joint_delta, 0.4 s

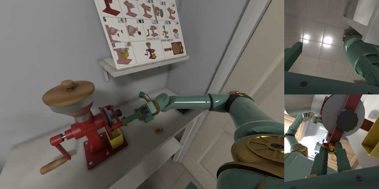R joints 62 71 -69 118 -23 52 -61, 410 -133 160, 0 100 0, 58 0 -82, 17. L joints 28 131 -25 121 147 -83 34, 330 465 182, 0 0 -100, 0 -100 0, 110. Torso joints 262. Base. Head -34 34. Camera 170 -50 455, 68 -47 -56, -57 -83 0

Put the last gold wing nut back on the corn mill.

R502501499499499502507515 B500500500
